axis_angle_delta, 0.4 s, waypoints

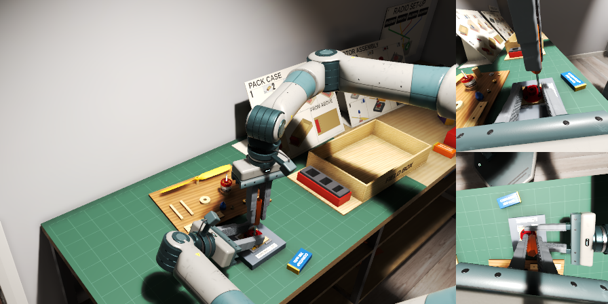R 538 -98 125, -1 1 -100, 71 71 0, 20. L 546 -112 47, -47 -80 -37, -86 51 0, 45. Base. Camera 392 681 835, 23 -80 -56, -95 -31 5

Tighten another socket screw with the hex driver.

right position: 0.0 -0.1 -0.4; rotation: -0.01 0.00 -1.00 59.7; gripper: 0.0
left position: 0.0 0.0 -0.1; rotation: 1.00 -0.07 -0.03 0.3
base: 0.0 0.0 0.0
